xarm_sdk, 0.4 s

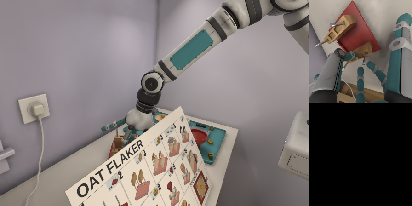R 585 374 887, 22 19 -96, -74 67 -4, 36, tips 0 -26 147, 111 -36 131, 15 21 146, -15 21 146, -112 -36 130. Base. Camera 166 722 1259, 62 -70 -36, -73 -68 4
arm.set_servo_cartesian([584.7, 373.6, 887.4, -177.7, 16.9, -131.7])
arm.set_gripper_position(191)
arm.move_thumb(0.0, -26.1, 146.6)
arm.move_index(110.6, -36.0, 131.3)
arm.move_middle(15.4, 20.6, 146.3)
arm.move_ring(-14.9, 20.7, 146.4)
arm.move_little(-111.9, -36.2, 130.2)
base.move(0.0, 0.0, 0.0)

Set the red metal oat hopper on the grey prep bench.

arm.set_servo_cartesian([569.4, 332.7, 921.9, -179.3, 14.2, -134.7])
arm.set_gripper_position(366)
arm.move_thumb(0.0, -43.4, 146.7)
arm.move_index(113.5, -37.3, 128.4)
arm.move_middle(25.7, 35.2, 146.3)
arm.move_ring(-25.2, 35.4, 146.4)
arm.move_little(-112.3, -36.2, 130.2)
base.move(0.1, 0.0, 0.0)
